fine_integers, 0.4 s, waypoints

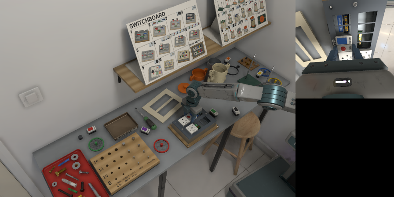R 509 -495 74, 0 0 -100, -13 99 0, 46. Base. Camera 1140 153 1182, -33 -59 -74, -87 49 0
50919,-49541,7416,1985,-31352,49,4586,0,0,0

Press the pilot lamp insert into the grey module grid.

50919,-49558,7302,1988,-31399,-68,6085,8,0,-4
